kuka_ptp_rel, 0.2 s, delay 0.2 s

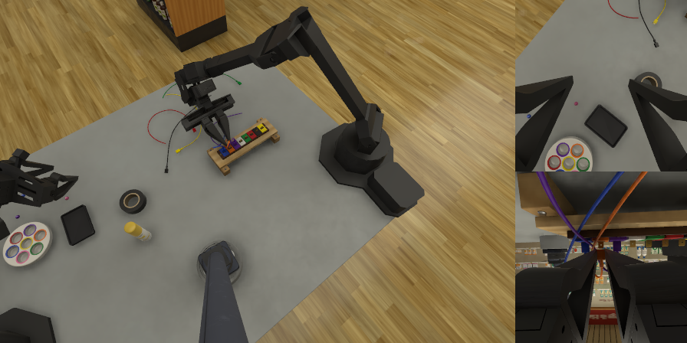R joints 39 44 79 36 115 -149, 260 -165 63, -92 -6 -38, 8 -100 -2, 9. L joints 40 -11 128 13 30 157, 336 207 128, 35 -44 -83, -80 -59 -2, 66. Camera -107 -33 647, 38 -24 -90, -53 -85 0

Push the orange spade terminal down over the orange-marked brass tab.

R: PTP_REL {A1 -0.08, A2 0.12, A3 0.00, A4 0.16, A5 0.07, A6 0.00}
R: GRIP(0.0)
